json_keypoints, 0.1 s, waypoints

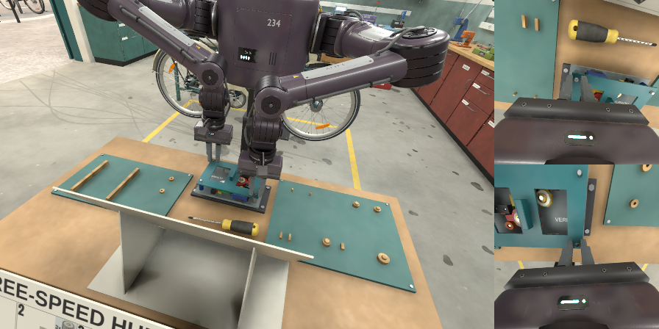R 310 -82 72, 0 0 -100, 12 -99 0, 15. L 417 85 72, 0 -1 -100, 11 -99 1, 15. Base. Camera 908 144 548, -78 -15 -61, -25 97 8
{"right": {"points": [309.5, -82.3, 192.5, 307.9, -65.1, 72.4, 312.0, -99.8, 72.5]}, "left": {"points": [417.3, 85.6, 192.3, 418.7, 67.3, 72.4, 414.9, 102.2, 72.1]}, "base": [0.0, 0.0, 0.000]}

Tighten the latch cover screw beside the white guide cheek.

{"right": {"points": [309.4, -83.0, 191.8, 302.8, -67.1, 71.8, 316.4, -99.4, 71.9]}, "left": {"points": [417.2, 85.0, 191.3, 423.6, 67.9, 71.4, 410.1, 100.3, 71.2]}, "base": [0.7, 0.4, 0.000]}
